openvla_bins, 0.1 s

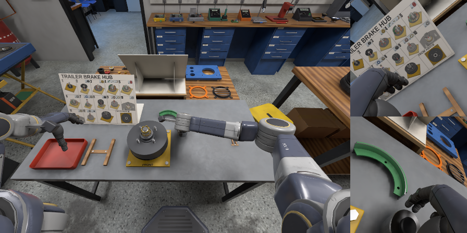R 42 68 763, 0 64 77, 20 -75 63, 73, tips 15 3 125, 24 91 126, 6 90 126, -10 40 66, -22 39 60. L -395 67 513, -1 64 77, 0 77 -64, 96, tips 15 12 123, 21 -106 124, 4 -106 125, -13 -107 122, -28 -104 102. Base. Head 0 50. Camera 677, 0 -64 -77

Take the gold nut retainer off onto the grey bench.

123 119 113 128 128 128 136 128 128 128 128 128 128 128 128 128 128 128 128 128 128 128 128 128 128 128 128 128 255 128 128 128 128 128 128 128 128 128 128 128 128 128 128 128 128 128 128 128 128
